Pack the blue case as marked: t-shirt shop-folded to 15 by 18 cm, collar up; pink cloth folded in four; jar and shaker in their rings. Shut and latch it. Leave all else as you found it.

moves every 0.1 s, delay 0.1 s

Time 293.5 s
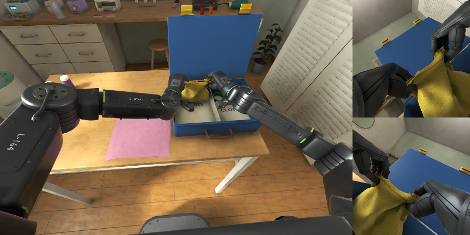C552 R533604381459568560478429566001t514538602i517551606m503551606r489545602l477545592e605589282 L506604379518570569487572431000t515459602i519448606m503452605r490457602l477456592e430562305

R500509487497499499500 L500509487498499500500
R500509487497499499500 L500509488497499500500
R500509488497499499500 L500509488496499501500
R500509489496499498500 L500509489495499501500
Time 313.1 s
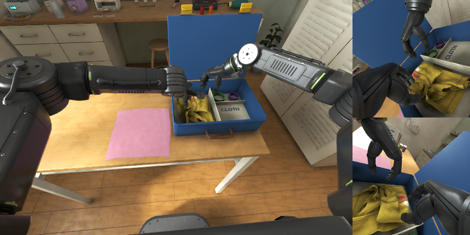C552 R533603371488599492418495557035t513516605i518563605m504563605r490564602l477566592e599555301 L511605354509600503477505403027t512481605i517440605m503441605r490440602l476439592e430547306

L506511495498490503500r500501500e518504503
L505512496498490503500t500495499i500503500m500502500e520503503
L504513496498491502500t500499500i500501500m500501500
L503514497499493502500
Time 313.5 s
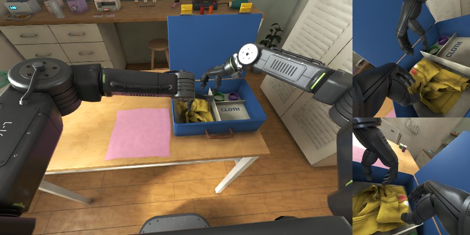C552 R533603371488599492418495557035t513516605i518563605m504563605r490564602l477566592e599555301 L513609353505600501489502401025t513479604i518442605m503442605r490441602l476439592e436549307

L502516497499495501500
L501518497
L500518498
L500516498
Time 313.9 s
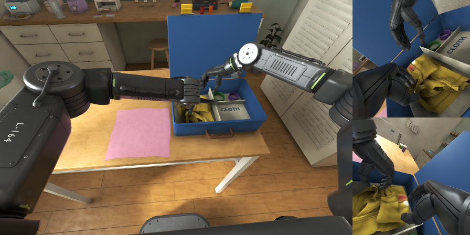C552 R533603371488599492418495557035t513516605i518563605m504563605r490564602l477566592e599555301 L514614352504600500496500400024t512479605i518442605m503442605r490442602l476439592e440551307

L500512498t500498500i500502500m500502500r500502500l500503500
L499507497t500495499
L499505496t500498500m500502500r500502500
L499504495t500499500i500501500r500506500l501505500
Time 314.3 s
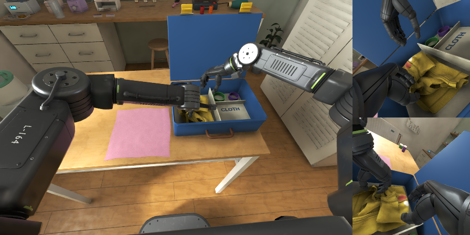C552 R533603371488599492418495557035t513516605i518563605m504563605r490564602l477566592e599555301 L514619352504600500496500400021t513477604i518443605m503444605r490443602l476442592e441554307

L499503494t501495499i500503499m500502499r500506500l501506500
L500503494t500497500i500504500m500504500r500503500l500503500
L500503494t500497500i500502500m500501500r500503500l500503500
L500503494t500501500m500501500r500501500l500501500
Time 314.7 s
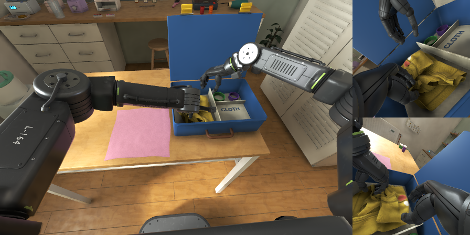C552 R533603371488599492418495557035t513516605i518563605m504563605r490564602l477566592e599555301 L514620350504600500496500400014t513473604i518446605m503446605r490448602l477447592e441555307

L499503494t500497500i500504500m500505500r500504500l500504500
L499502495m500505500r500505500l500505500
Li500504500m500505500r500505500l500505500
Lt500497500i500505500m500505500r500505500l500506500
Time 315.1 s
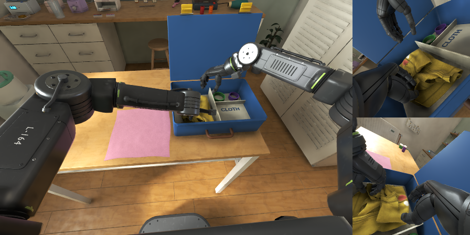C552 R533603371488599492418495557035t513516605i518563605m504563605r490564602l477566592e599555301 L514621349504600500496500400008t513471604i518450605m503451605r490452602l477451592e441556307

L499499498t500497500i500505500m500505500r500505500l500506500
Lt500496500i500505500m500505500r500505500l500506500
Li500505500m500505500r500505500
Lt500496500i500505499m500505500
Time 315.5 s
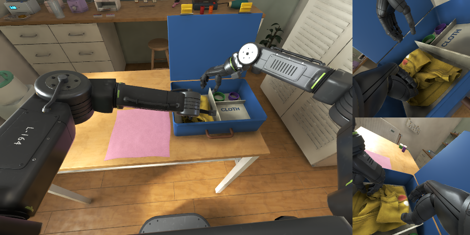C552 R533603371488599492418495557035t513516605i518563605m504563605r490564602l477566592e599555301 L514622348504600500496500400000t513468604i518455605m503456605r490458603l476458592e440556307

Lt500496500i500506498m500505499
Lt500495500m500504499
Lt500493499
Lt500492499i500502500
